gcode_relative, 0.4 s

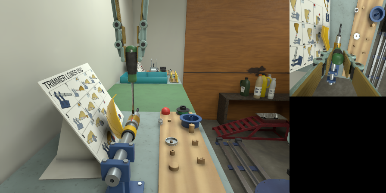R 915 389 322, 0 -1 -100, -100 -3 0, 31. Base. Camera 833 904 347, 9 -96 -28, -100 -9 -1

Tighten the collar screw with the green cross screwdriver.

G91 G1 X-0.8 Y0.6 Z0.0 A0.2 B0.0 C-17.4 S22.0
